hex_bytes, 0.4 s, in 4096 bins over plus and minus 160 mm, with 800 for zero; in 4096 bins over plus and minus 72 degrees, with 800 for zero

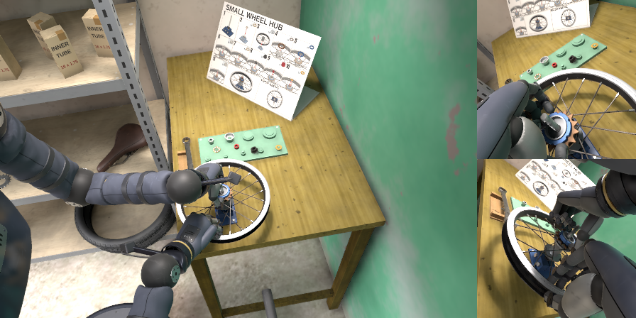R -143 818 432, 13 94 31, 36 -34 87, 9, tips 15 33 124, 20 57 126, 4 58 125, -13 60 122, -28 54 109. L -94 802 544, 23 97 2, 0 2 -100, 29, tips 16 -15 107, 16 -75 108, 6 -44 74, -10 -40 66, -21 -39 59. Base. Camera 897, -5 77 63, 100 6 0

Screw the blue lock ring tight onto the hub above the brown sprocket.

800800800800800800FFF80080080080080080080080080080080080080080080080C80080A748815B21BF58037DE7FA80284A7F1800800800800800800800800800800800800
